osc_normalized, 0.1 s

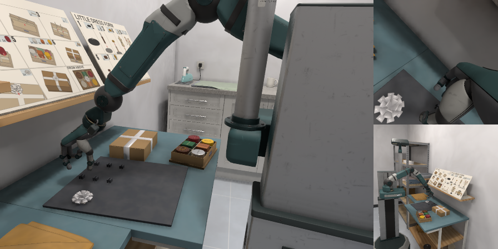R -50 641 90, 2 -7 -100, -16 99 -7, 33, tips 15 14 124, 15 80 125, 6 43 74. Base. Camera -564 165 439, 92 26 -30, 29 -96 6

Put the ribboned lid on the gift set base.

[-0.003, -0.001, 0.000, 0.000, 0.000, 0.000, 0.31, 0.000, 0.000, 0.000, 0.000, 0.000, 0.000, 0.000, 0.000, 0.000, 0.053, 0.000, 0.004]
